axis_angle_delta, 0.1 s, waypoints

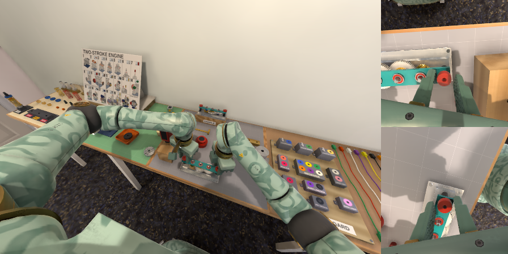R 436 6 62, -1 1 -100, -88 -48 0, 30. L 436 158 62, 0 0 -100, 29 96 0, 31. Base. Head 20 45. Camera 157 28 561, 66 24 -71, 34 -94 0

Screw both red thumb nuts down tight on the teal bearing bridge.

right position: 0.0 0.0 0.0; rotation: 0.01 -0.02 1.00 28.5
left position: -0.1 0.0 0.0; rotation: 0.00 0.00 1.00 29.0
base: 0.0 -0.1 0.0
head: -0.3 0.1
